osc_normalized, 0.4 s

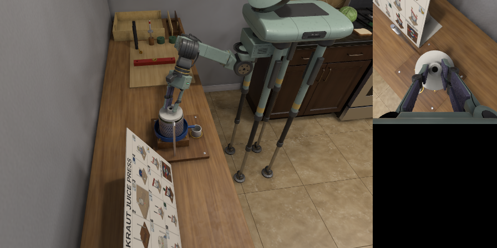R 683 416 212, 33 33 -88, 71 -70 0, 29. Base. Camera 743 1206 907, -11 -69 -71, -99 15 1

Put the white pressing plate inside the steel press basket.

[0.002, -0.008, -0.016, 0.000, 0.000, 0.000, 0.67, 0.000, 0.000, 0.000]
